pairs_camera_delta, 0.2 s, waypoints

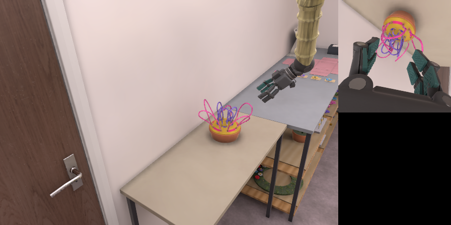R 474 -96 1309, -61 56 56, -19 59 -79, 70. Base. Camera 847, -8 -88 -48

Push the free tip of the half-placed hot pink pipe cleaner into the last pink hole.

done
